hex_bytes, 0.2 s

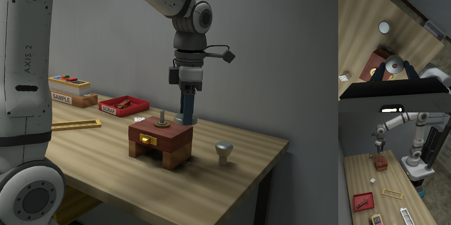R 49 251 749, -1 100 -1, 7 -1 -100, 54. Camera 393, 1 31 95, 100 -4 0

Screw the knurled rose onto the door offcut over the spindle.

6FC63D7387FB80F419A2F
